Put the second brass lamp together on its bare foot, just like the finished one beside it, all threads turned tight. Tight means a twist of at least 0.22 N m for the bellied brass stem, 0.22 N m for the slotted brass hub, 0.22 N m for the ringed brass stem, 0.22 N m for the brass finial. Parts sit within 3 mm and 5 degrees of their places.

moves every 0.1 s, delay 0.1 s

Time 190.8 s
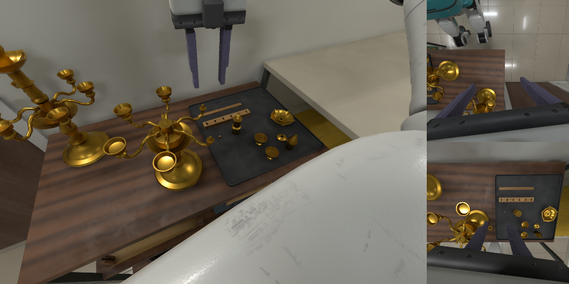C551 R500560342499600500597501525053e570505327 L394540278500600500415500448128e389486204 E468552

R546519500e543514488
R542522499e538518488
R538524499
R534525500
R531527500
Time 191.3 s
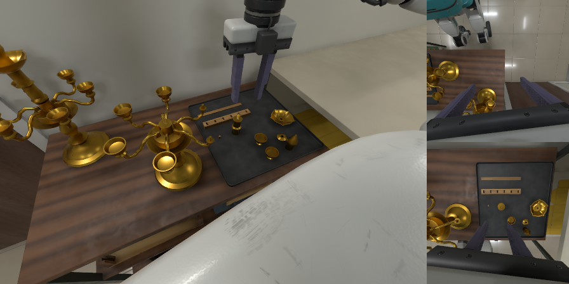C551 R523572342499600500597501525053e593515321 L394540278500600500415500448128e389486204 E468552

R528530500
R524532500
R519533500
R516534499
R512535500
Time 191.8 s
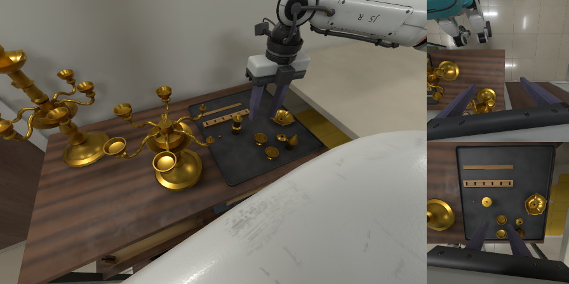C551 R537589342500600499597501525053e605525314 L394540278500600500415500448128e389486204 E468552

R508535500
R505534500
R502529500
R501517500
hold
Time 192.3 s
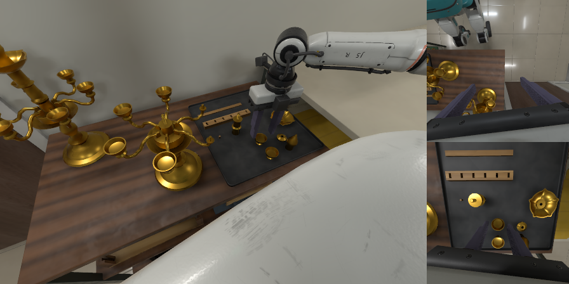C551 R540607341500600499597500525053e608530311 L394540278500600500415500448128e389486204 E468552

R500500500
hold
R500501500
R500508499
R500515499
R500516499
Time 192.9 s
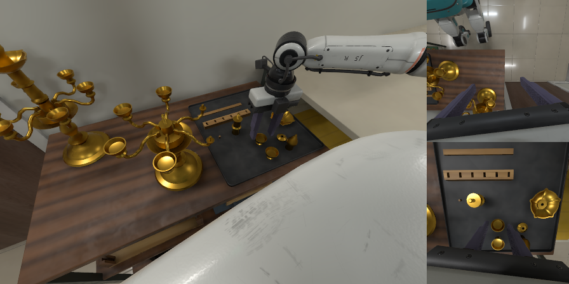C551 R540609341500600499597501524053e608531311 L394540278500600500415500448128e389486204 E468552

R500512500501500501500
R500506500
R501501500500500500500
hold
hold
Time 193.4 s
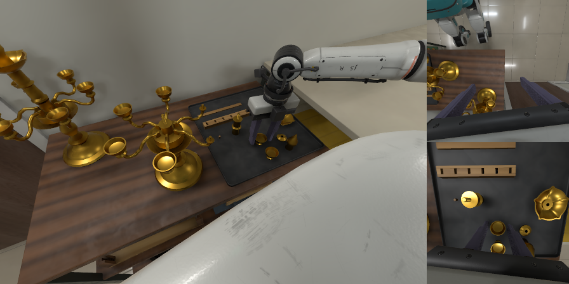C551 R540614341499600500597501524053e608532311 L394540278500600500415500448128e389486204 E468552

R500500500500500500460
R500500500500500500460
R500500500500500500460
R500500500500500500460
R499498500500500500490
R498488498500500500490
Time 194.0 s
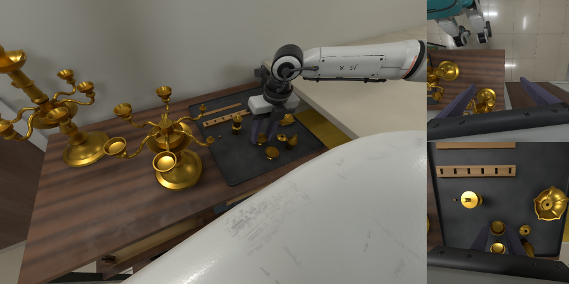C551 R540614341499600500597501524039e608532311 L394540278500600500415500448128e389486204 E468552

R495476496500498500490e500493499
R487465490500495500500e497490503
R479457484500493500500e490486508
R473453478500491500500
R470450475499489500500
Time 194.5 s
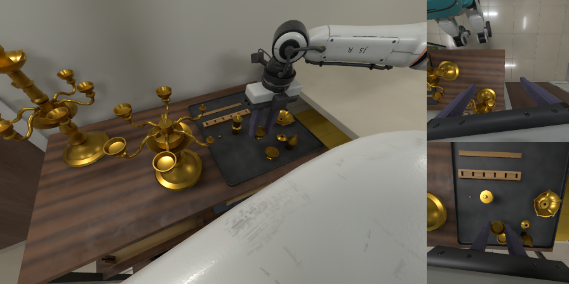C551 R535599337499600500595501531039e606528313 L394540278500600500415500448128e389486204 E468552

R468449474499488500500
R467450473499488500500
R466451472499488500500e467466512
R465451472499488500500
R465452472499488500500
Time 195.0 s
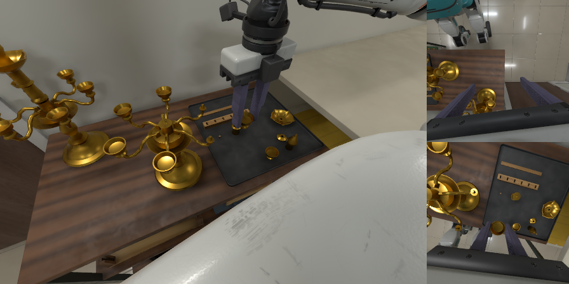C552 R517571323499600500586501551039e592513321 L394540278500600500415500448128e389486204 E468552

R465454472499488500500
R470462475500489501500
R475473480500491501500
R484491488499494500500
R492506494e493497501
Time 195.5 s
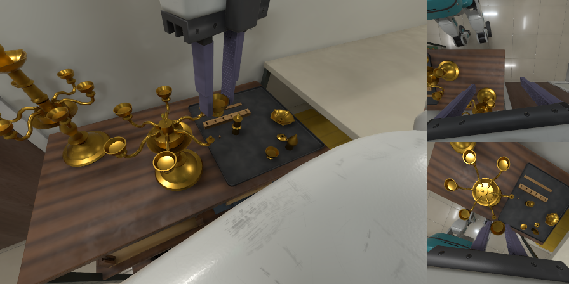C551 R500549309499600500574500568039e573497323 L394540278500600500415500448128e389486204 E468552

R497508498
R500503500500500501500
hold
R500500500
R500502500
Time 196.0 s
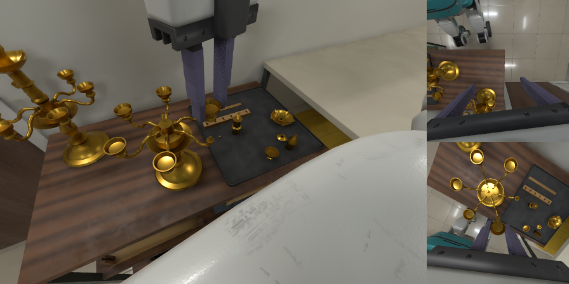C551 R498551308499600499572501569039e571497323 L394540278500600500415500448128e389486204 E468552

R500514500
R501525501
R500524501
R500517500
R500514499
